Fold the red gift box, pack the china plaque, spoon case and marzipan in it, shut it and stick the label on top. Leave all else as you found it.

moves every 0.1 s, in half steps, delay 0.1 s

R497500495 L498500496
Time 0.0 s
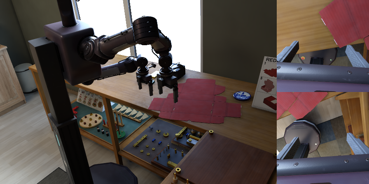C530 R515686555499600501557502418110e492576491 L484714623500600499556499417110e394677625

L502500501501502498500
L510494501507510495500
L526484501513522488500
L550472504522538482500
L571460501530552475500
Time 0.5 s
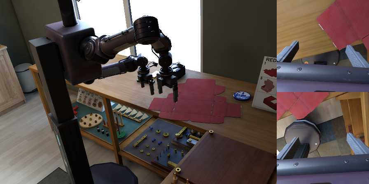C530 R515686555499600501557501418110e492575492 L488712624504600503548501413110e395677627

R502502491 L583454496538566472500
L588448487544578472500
L585446476548590473500
L574454464554598478500e551456561
L557470460559602485500e551446566
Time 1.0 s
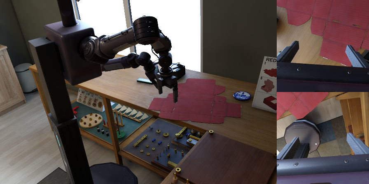C530 R515687555499600501557501418110e492575492 L512698621543587525479537409110e405671641

L535492464561604498500e548440566
L511516478561602509500e541436565
L490536502561596519500e534432564
L471552530558586527500e528428562
L454558558555574535500e522424557
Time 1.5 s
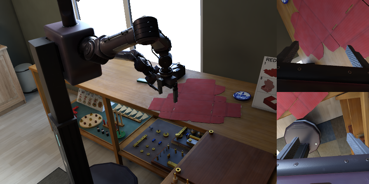C530 R515687555499600501557501418110e492576492 L517701617561577520423563493110e416654660

L444554579551562539500e517426550
L439544590545550540500e514432542
L439532593538536539500e509440535
L444520584529526534500e507450522
L456512565522518527500e504460520
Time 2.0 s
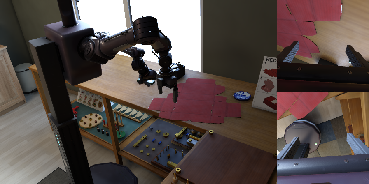C530 R515686555499600501557501418110e492576491 L502713641544586527419524554110e419637673

L469506542513510519500e504474511
L483502517
L494502500503500503500
hold
hold
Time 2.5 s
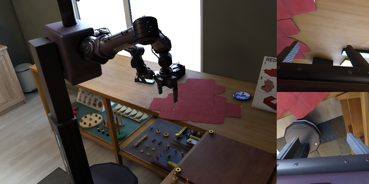C530 R515687555499600501557501418110e492576491 L497714649536588532422510561110e419631676

hold
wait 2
L495500493
L495500490
hold
L497500495
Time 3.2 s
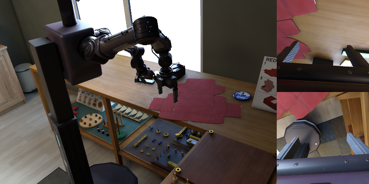C530 R515687555499600501557501418110e492576491 L496714648536588532422510561110e420631676

hold
R501500490500500500460 L495500496500500500460
R497498470501498498460 L497500497500500500460
R493496438505498497460 L498500496502498501460
R491494428507498495500e470518455 L497500495502498501460
R490494435504498495500e478510473 L497498492500500500460
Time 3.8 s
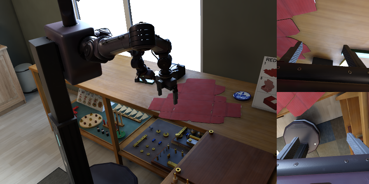C530 R514686549500600504559503419104e488579484 L497714649536588532421510561086e420631676

R492494445500498497460e489502488 L495500496500500500469
R493496454501496498466e489508485
R492500458503494497500e489516485
R490500457503494497500e489504488
R486502453503494500500e493494496
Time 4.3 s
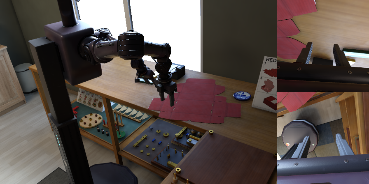C530 R513686541502600508562504421059e477582473 L496714648536588532421510561048e420631676

R488502444505494497500
R487502427510492495500
R501508448511490494500
R533522511511488494500
R558534562511488494500
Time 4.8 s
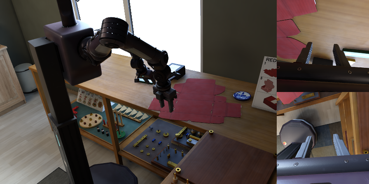C530 R512687528506599515567508426048e465569472 L496714648536588532421510561048e420631676

R563536574508492494500
R558532570508494494500
R553528560509494492500
R552526553508496494500e541712523
R552530559508494494500e536716547
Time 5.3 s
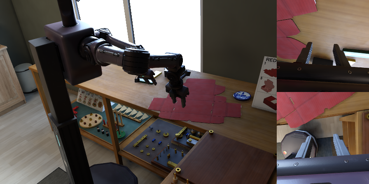C530 R530695549509596525573511432048e480597471 L496714648536588532421510561048e420631676

R558534583511490491500e544696584
R562536590511490491500
R567532591511490491500
R566534588511492491500
R568532586511492491500
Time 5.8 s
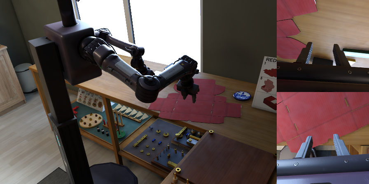C530 R547704572512593534579512440048e488635486 L496714648536588532421510561048e420631676

R568532584509492489500
R568532584509492489500
R560528574509494489500
R551520561508496491500
R532510536505498494500
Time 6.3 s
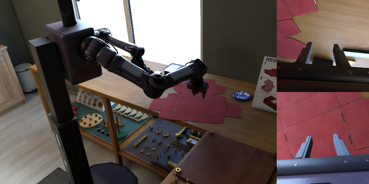C530 R563713593515589542584511447048e496645510 L496714648536588532421510561048e420631676

R512502511504500495500
hold
R498500493
hold
B500497502
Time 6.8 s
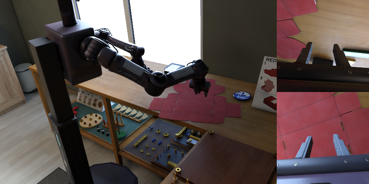C530 R568714598517588545585510448048e497645515 L496714648536588532421510561048e420631676

B502489506
B504479513
B507469519
B509460525
B511452529
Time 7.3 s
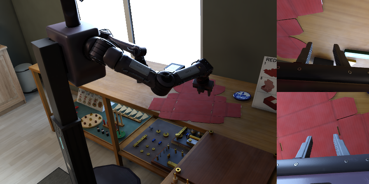C530 R574714599515588545587510452048e505645513 L500714646534588534419510557048e422631671

B513448533
B514446535
B515445536
B515446536
B514450533
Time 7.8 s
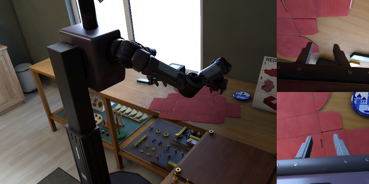C530 R592715601509588547592510463048e533645507 L513714638530588538412510547048e430631655

B511455530
R488492505 B509462525
R482488508 B507470519
R479484511503496497500 B505479513
R480484514 B502490507
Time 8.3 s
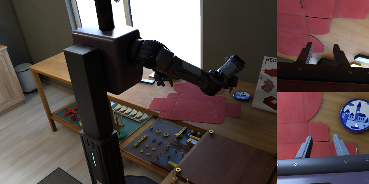C530 R605715605505588547595510471048e556645506 L522714635526588541408510538048e438631644

R480484514504494498500
R477484514
R480484514 L493500496
R485486511504496498500
R490490505
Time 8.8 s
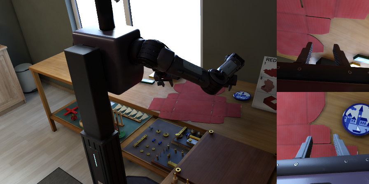C530 R604714608504588547596510473048e559645507 L522714636526588541408510537048e439631642

R492494501 L497502495499500502500
R490496502
R489494504
hold
L496498499500500500500
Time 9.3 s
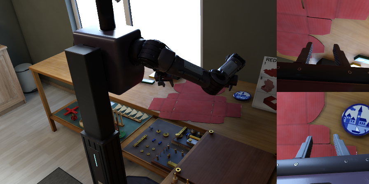C530 R605714607504588548596510473048e559645507 L522714635526588540408510537048e439631642

R489514509 L496522502
R488548516504498498500 L498560506
R484566521 L495580506
R481560518504496498500 L495576503
R481540515 L496558499
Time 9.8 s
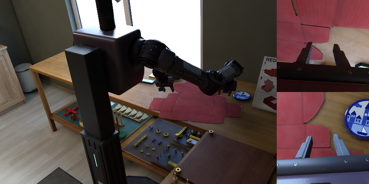C530 R605726610504588548596510473048e557648511 L522727637525588540408509537048e439635641

R480520514505496497500 L495536496
R477498517 L494520495
R474486520
hold
hold
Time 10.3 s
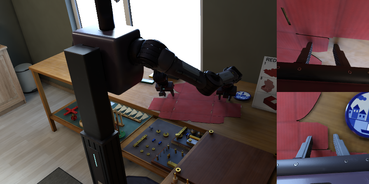C530 R605733609506587549596509473047e555650513 L522733637526587541408510537048e440638639

R465488504503494500500 L499504480499498502500
R457490486502496501500 L502500464
R456492472497502503500 L500498460493504502500
R458494463490510505500 L493498481490510502500
R450500456485518508500 L485500502485516505500
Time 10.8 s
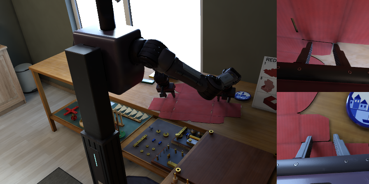C530 R602733603507588546595508469048e555651506 L523733632526589539409509539048e441639638

R439500460481522510500 L477502511482520508500
R426500466479522511500 L470502522481522510500
R424500471481522513500 L465502525481522513500
R426500478482522511500 L459502528481520513500
R426502488482520511500 L455502530481518513500
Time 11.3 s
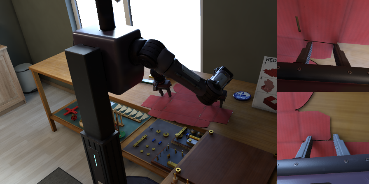C530 R587733593507596529586508450048e553653499 L517733637523596519417509555048e434634644

R425502498481516513500 L448504534482514514500
R424502510481512513500 L446504537484512515500
R426502520481510513500 L442504539484510515500e513488501
R431500524482506514500 L442504539485506514500
R443500522487504512500 L451504531488502511500
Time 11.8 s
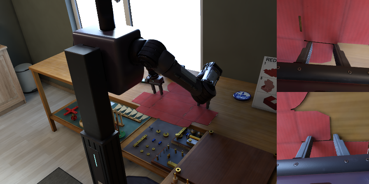C530 R568734596499599511578507438048e549658510 L503733647511599501423508563048e427629648

R462500519491502508500 L463504524492502509500
R488502519 L484506524496502507500
R513502519499500502500 L503506524
R513502509 L507506514
hold
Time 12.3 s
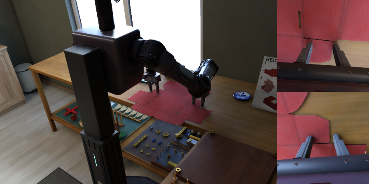C530 R564734602495600504577507436048e547657523 L499734655505600495423507564048e427627648

L495502496
hold
hold
R489500501 L491502495
R480500504 L490500494
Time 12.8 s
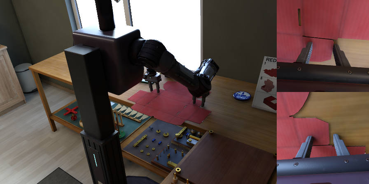C530 R564734602495600504577507436048e547657523 L499734656506600495423507564048e427627648

R478500507 L495500490
R482500505 L502500489498498499500
R487496502503500503500 L501498490497500497500
R487490502506500508500 L502492491495500493500
R489482501514500515500 L502484491488500487500
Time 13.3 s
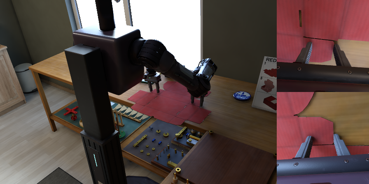C530 R562734603494600505577507437049e546658524 L499734655506600494423508563049e426627648

R489474501518500522500 L502478491483502480500
R486468504523500525500e517476515 L504470490480500474500
R485460508526498528500e523470513 L505464488475500470500
R481454513527498529500e522472517 L509460484474502469500
R478452516527498529500e517476523 L513460482475502470500
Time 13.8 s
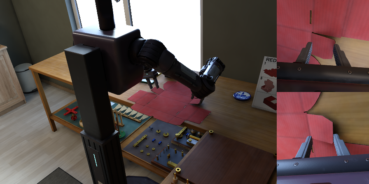C530 R561727604477595519574530439049e550656517 L500727655524595480426531560049e414626651

R478452516523500525500e515476529 L515460483479500476500
R470456519518500519500e514476536 L520462477485500481500
R463462524512498513500e511476542 L525470471488500487500
R458470527511498509500e509478550 L529476467492500491500
R454482531e506478556 L536486462
